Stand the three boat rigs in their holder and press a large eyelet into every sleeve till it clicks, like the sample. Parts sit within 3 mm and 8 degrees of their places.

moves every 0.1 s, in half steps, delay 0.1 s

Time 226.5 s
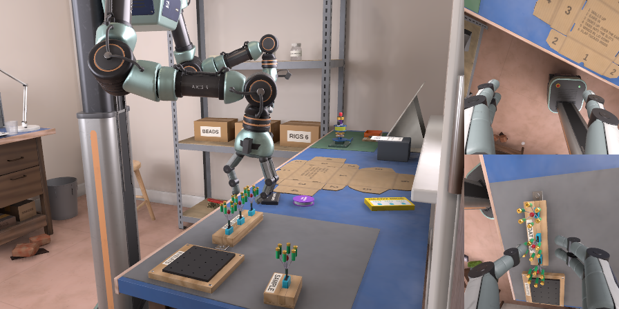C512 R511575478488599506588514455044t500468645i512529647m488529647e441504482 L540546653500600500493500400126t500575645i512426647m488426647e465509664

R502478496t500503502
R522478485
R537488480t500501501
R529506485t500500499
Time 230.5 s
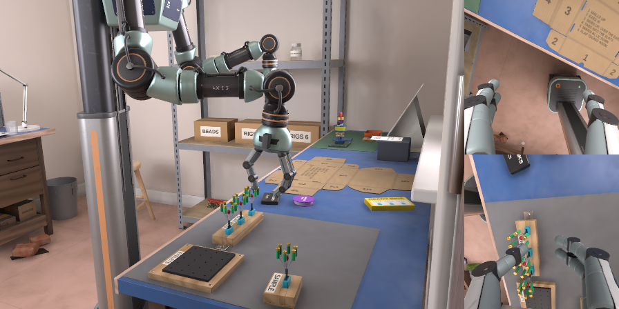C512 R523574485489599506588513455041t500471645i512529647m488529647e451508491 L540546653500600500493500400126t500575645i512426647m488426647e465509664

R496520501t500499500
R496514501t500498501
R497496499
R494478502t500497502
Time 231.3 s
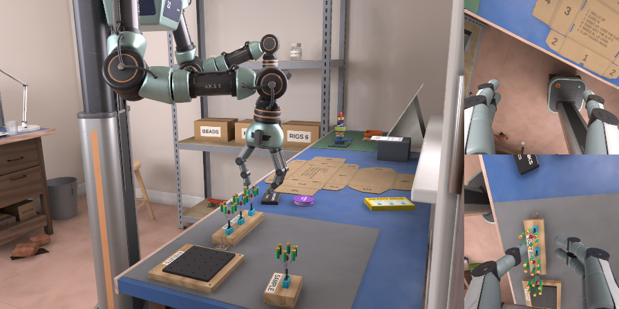C512 R517572488489599506588512455043t500469646i512529647m488529647e444508490 L540546653500600500493500400126t500575645i512426647m488426647e465510664

R498524501
R502522499
R501520497t500501500
R499514498t500503500
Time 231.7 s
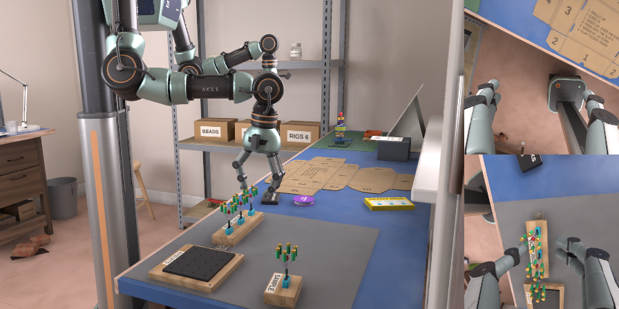C512 R516575488488599506588514455045t500467645i512529647m488529647e445508491 L540546653500600500493500400126t500575645i512426647m488426647e465509664

R499496498t500504500
R500476500t500505500
R507478510t500504500
R510490522t500501500
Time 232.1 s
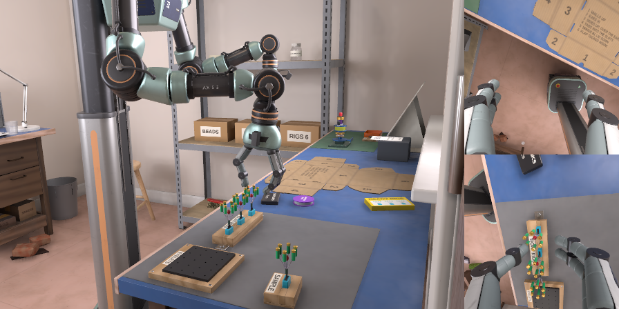C512 R517572488488599506588513455041t500471645i512529647m488529647e445508491 L540546653500600500493500400126t500575645i512426647m488426647e465510664

R506506520t500499500
R502518511
R498522501
R499522498
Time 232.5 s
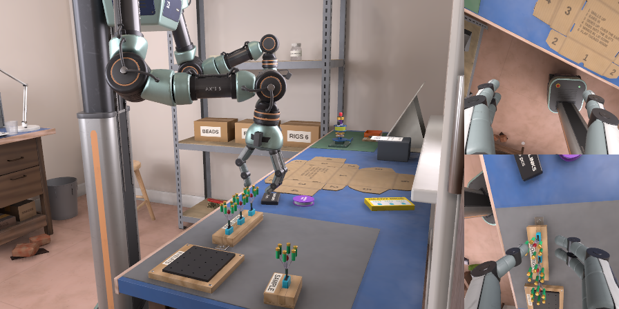C512 R518574491488599506588513455043t500469645i512529647m488529647e446509494 L540546653500600500493500400126t500575645i512426647m488426647e465509664

R499522498
Rt500502501
Rt500503501
R498516497
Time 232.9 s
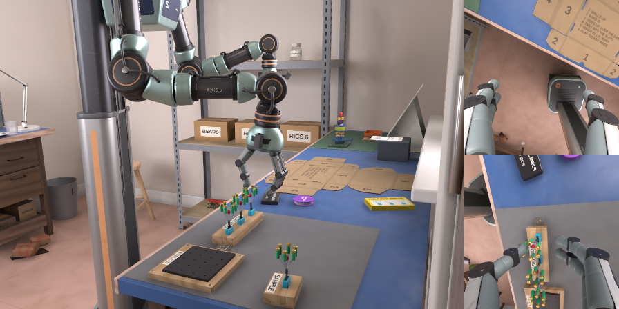C512 R518575491487599506588514455044t500467645i512529647m488529647e447509495 L540546653500600500493500400126t500575645i512426647m488426647e465509664

R498512497t500504502
R496494498t500505502
R499478496t500505501
R520480487t500504500
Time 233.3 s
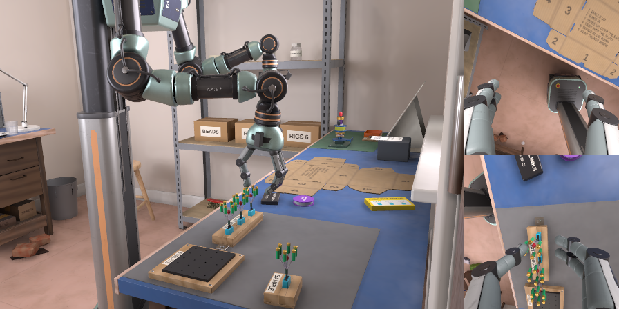C512 R519573491488599506588514455041t500471646i512529647m488529647e447509494 L540546653500600500493500400126t500575645i512426647m488426647e465510664

R537490480t500501500
R529506485t500498500
R511518495
R499522498t500498499
